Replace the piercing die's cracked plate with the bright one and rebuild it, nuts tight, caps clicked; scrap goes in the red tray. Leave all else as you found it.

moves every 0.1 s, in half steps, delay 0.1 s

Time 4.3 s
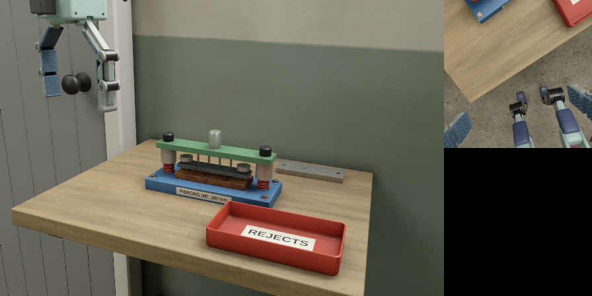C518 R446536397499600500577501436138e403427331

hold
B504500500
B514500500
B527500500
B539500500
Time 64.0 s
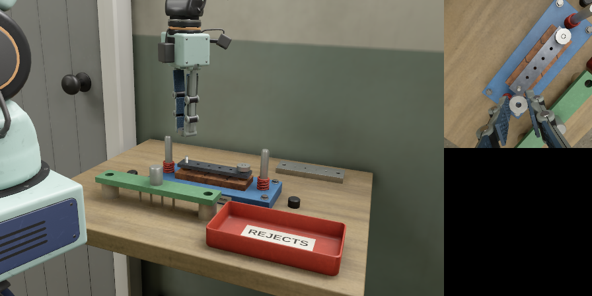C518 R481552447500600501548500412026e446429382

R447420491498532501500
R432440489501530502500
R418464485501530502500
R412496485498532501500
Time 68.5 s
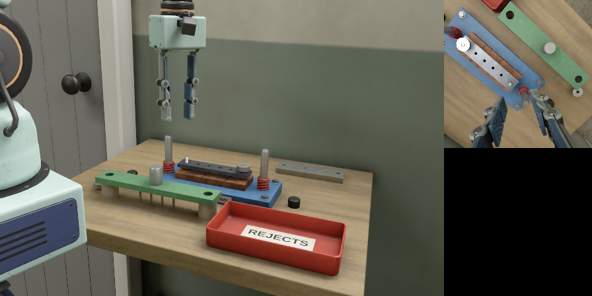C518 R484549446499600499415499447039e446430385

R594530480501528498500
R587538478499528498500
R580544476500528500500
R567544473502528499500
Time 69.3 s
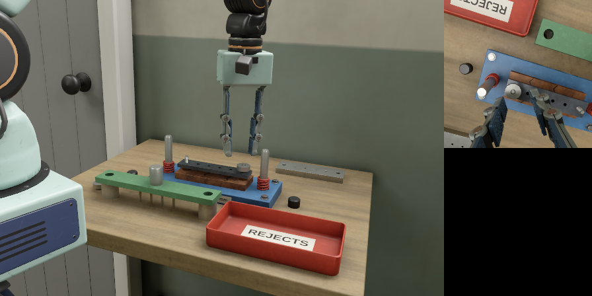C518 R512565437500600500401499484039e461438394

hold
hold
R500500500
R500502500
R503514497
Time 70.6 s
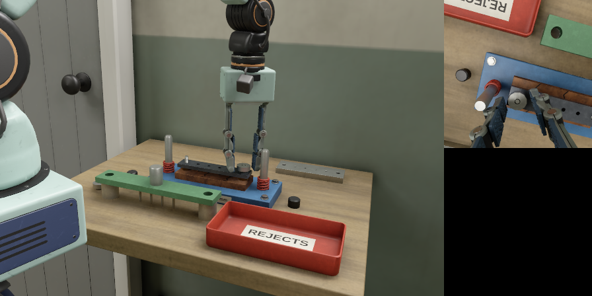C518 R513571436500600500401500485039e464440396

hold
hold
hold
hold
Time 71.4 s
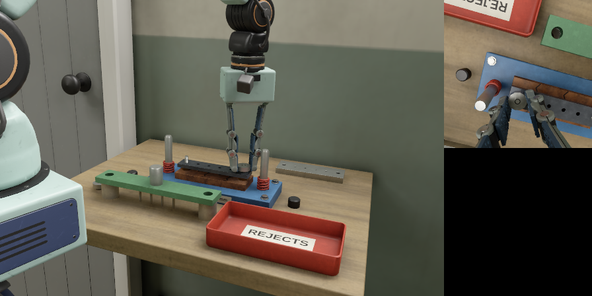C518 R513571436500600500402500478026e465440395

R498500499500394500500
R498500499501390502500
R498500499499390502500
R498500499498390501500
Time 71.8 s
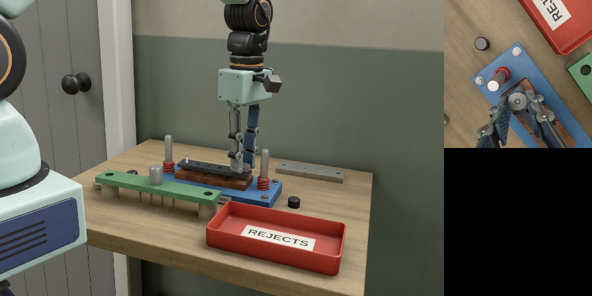C518 R512571436500600500448500415025e469440390

R499500498498390501500
R499500498498392501500
R501500498498390501500e525506474
R501500498498398501500
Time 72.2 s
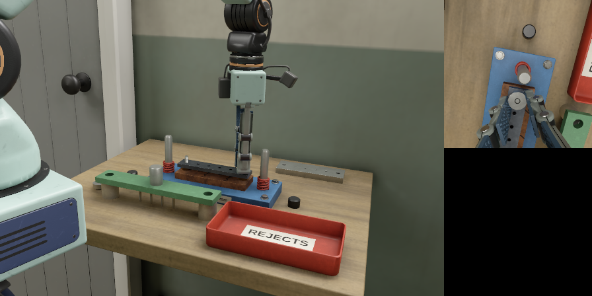C518 R512571435500600500529500404025e474440385

R499500498498438501500
R500500500498486501514
R498500501500544500500
R499500502500588500500
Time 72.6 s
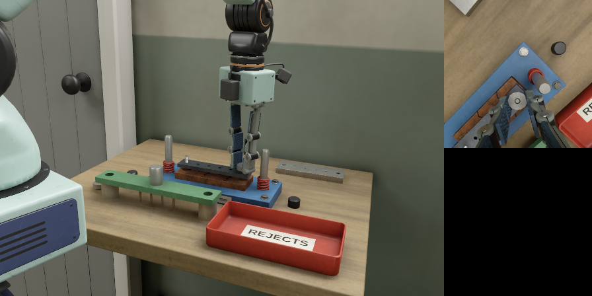C518 R512571435500600500557500418028e475440384

R499500502500606500500
R501500502500608500500
R501500502500608500500
R501500504499610498500e483498520
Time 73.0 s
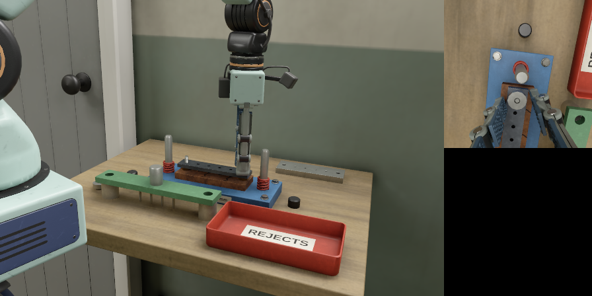C518 R512571436500600500481500402039e470440389

R501500504499610498500
R502500501502608499500
R502500501502608499500
R502500501500602500461
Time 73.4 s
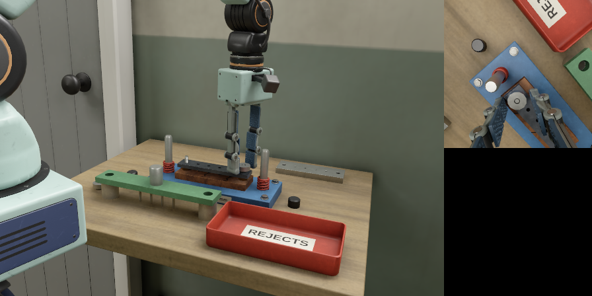C518 R513571436500600500415500448039e466440394

R502500501500564500500
R500500500500516500500
R498500499500458500500
R498500499500412500500
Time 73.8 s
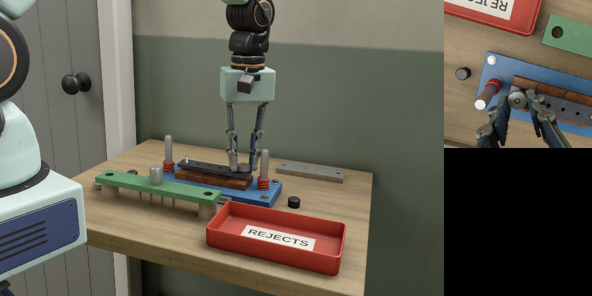C518 R513571437500600500402500478027e465440395

R497500497498392501500
R497500497498390501500
R499500496500392500500
R499500496498390501500
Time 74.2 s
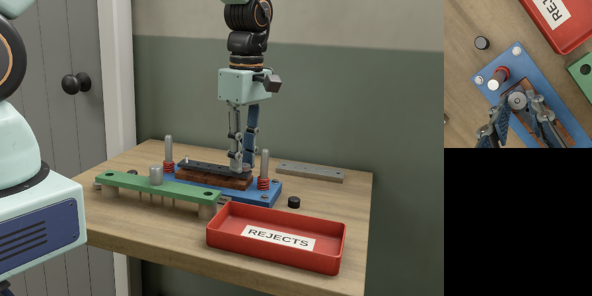C518 R512571436500600500448500415027e469440390

R499500498498390501500e527502473
R501500498498392501500
R501500498498390501500
R501500498498398501500
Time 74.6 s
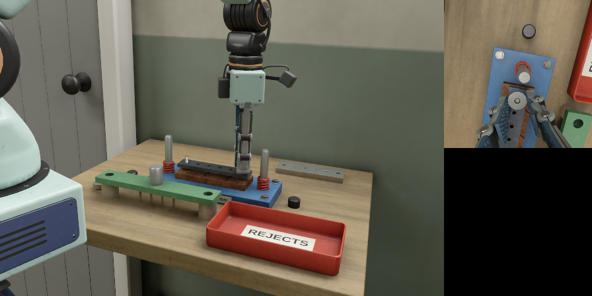C518 R512571435500600500528500404027e474440384

R502500499498438501500
R500500500498486501512
R501500502500542500500
R499500502500588500500
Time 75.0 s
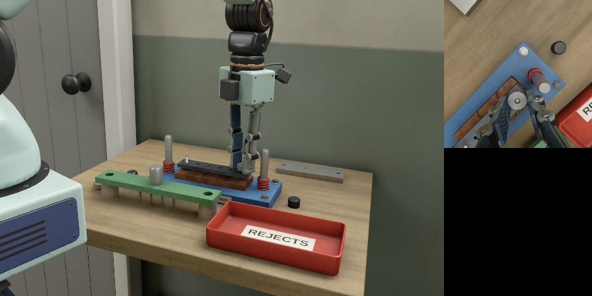C518 R512571435500600500557500418032e475440384

R499500502500606500500
R499500502500610500500
R501500504500608500500
R501500504499610498500e481500520
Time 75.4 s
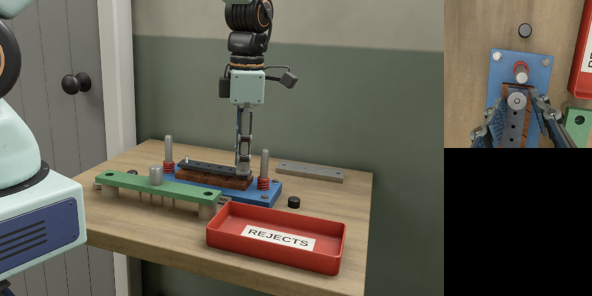C518 R512571436499600500481500402039e470440390

R501500502499608498500
R502500501502610499500
R502498501502608499500
R502500501500600500461
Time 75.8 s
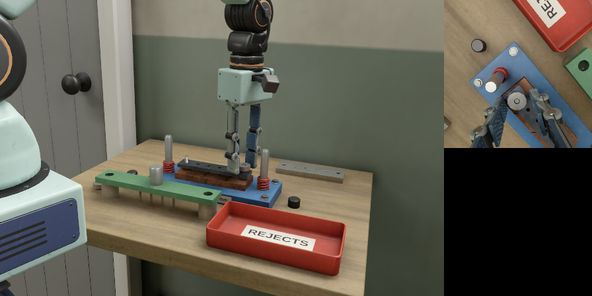C518 R513571436500600500414500449039e466440394

R501500502500562500500
R500500500500516500500
R499500498500458500500
R497500497498412501500
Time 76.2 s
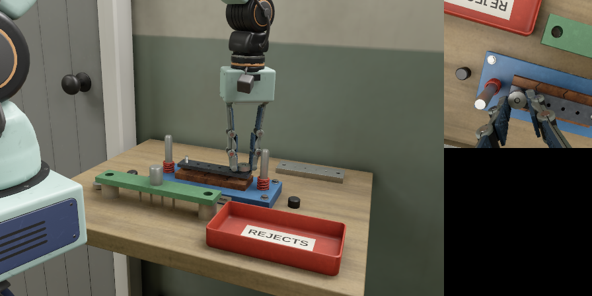C518 R513571437500600500402500478027e465440395

R498500499498392501500
R498500499500390500500
R497500497500390500500
R499500496498390501500e525502472
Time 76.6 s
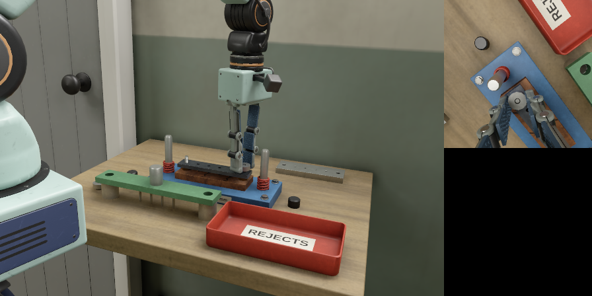C518 R512571436500600500448500415025e469440390

R499500498498390501500
R499500498498390501500
R501500498498392501500
R501500498498400501500
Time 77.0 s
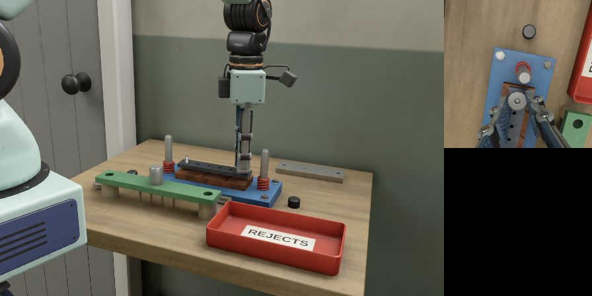C518 R512571435500600500528500404025e474440384

R502500499498436501500
R500500500498484501514
R498500501500542500500
R499500502500588500500
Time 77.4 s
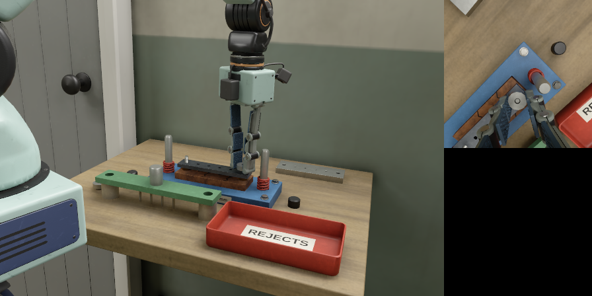C518 R512571435500600500557500418030e474440384

R499500502500608500500
R501500502500610500500
R501500502500610500500e483498520
R501500504500608500500
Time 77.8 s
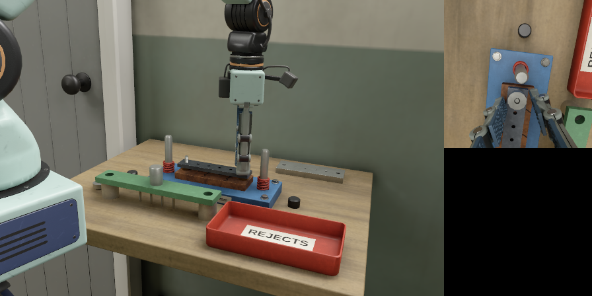C518 R512571436500600500481500402039e470440389

R503500503500608500500
R501500502499608498500
R501500502499608498500
R502500501502602499461
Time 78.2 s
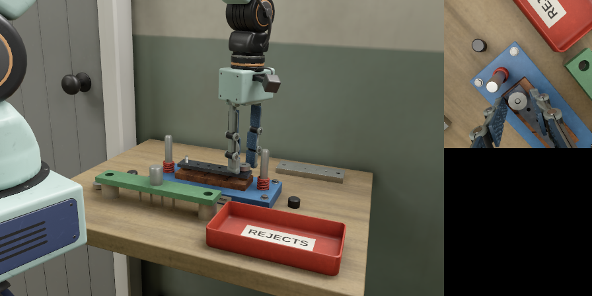C518 R512571436500600500415500448039e465440395

R502500499502564499500
R499500498500522500500
R500498500
hold
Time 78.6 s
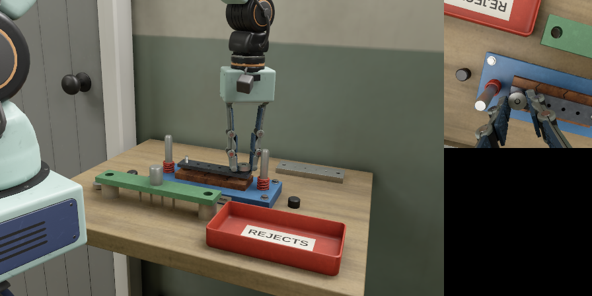C518 R513571436500600500401500485027e464440396

hold
hold
hold
hold
hold
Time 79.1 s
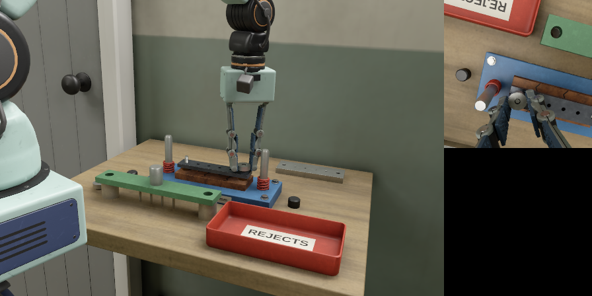C518 R513571436500600500401500485027e464440396

hold
R498496501
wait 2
R498496501500452500500
R496498499498406501500e520496477
R496498499498392501500
R496498499501390502500
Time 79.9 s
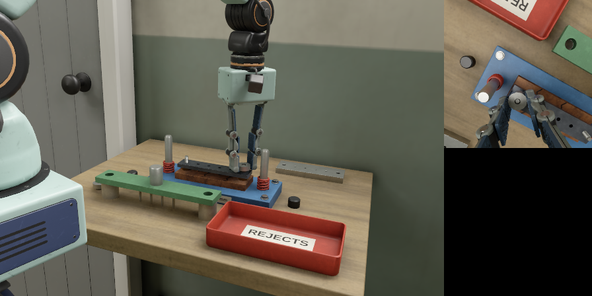C518 R513571436501600500418500443027e467440393

R498498499501390502500
R498498499498390501500
R498498499498392501500
R498498499498390501500
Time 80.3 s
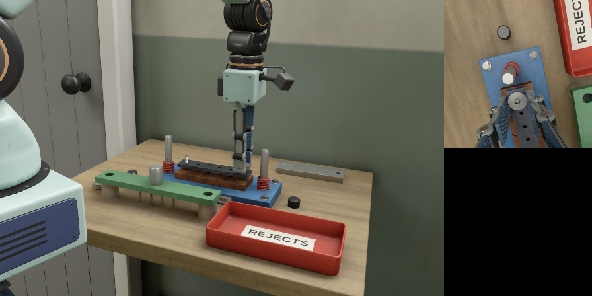C518 R512571436501600500487500401027e471440388

R499498498499392502500
R499498498498398501500e526506475
R499498498498436501500
R498498501498484501512
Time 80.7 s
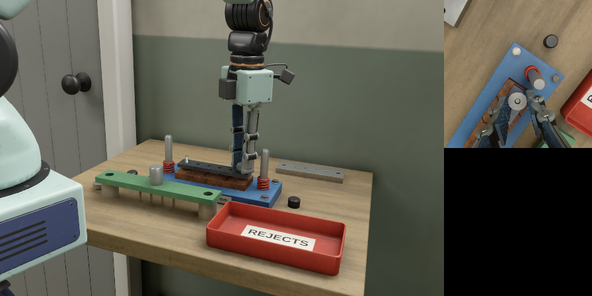C518 R512571435500600500559500419027e475440383

R498498501500542500500
R498498501500588500500
R499500502500608500500
R501500504500610500500
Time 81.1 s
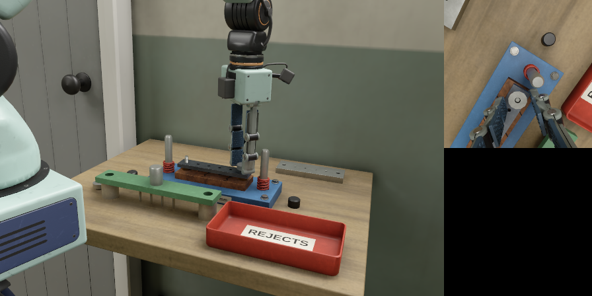C518 R512571436500600500523500403039e472440387

R501500502500610500500
R501500502500608500500
R503500503501608498500
R502500501501608498500e482500518
